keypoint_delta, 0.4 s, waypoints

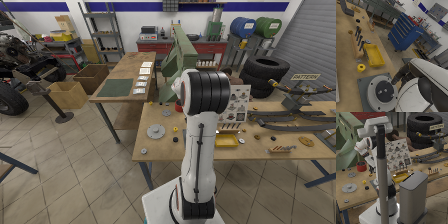R 173 611 511, 0 100 0, 66 0 -76, 55, tips 22 13 177, 22 117 178, 9 62 106, -14 57 94, -30 56 84. Base. Camera 720, 0 69 73, 100 0 0

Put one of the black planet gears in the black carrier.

R474496538509500475491500526t501516483i502480478m500500500r500500499l500500500 B500500500
